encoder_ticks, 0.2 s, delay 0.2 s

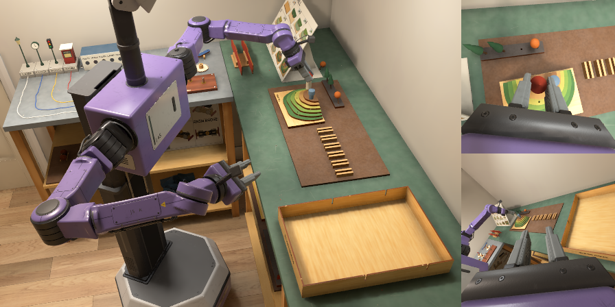R joints 130 81 62 109 141 59 -52, 504 -214 1215, 32 90 -30, 81 -42 -40, 30. L joints 100 108 81 108 62 69 -6, 455 583 1001, 54 10 -84, 19 -98 0, 28. Torso joints 770. Base. Camera 832 -1015 2053, -32 67 -67, 92 38 -6
3531,2971,2752,3294,3656,2716,1458,30,3181,3279,2971,3274,2749,2831,1977,28,770,0,0,2048

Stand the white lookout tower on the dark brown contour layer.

3531,2971,2752,3294,3656,2716,1458,30,3181,3278,2968,3273,2748,2827,1980,18,770,0,0,2048
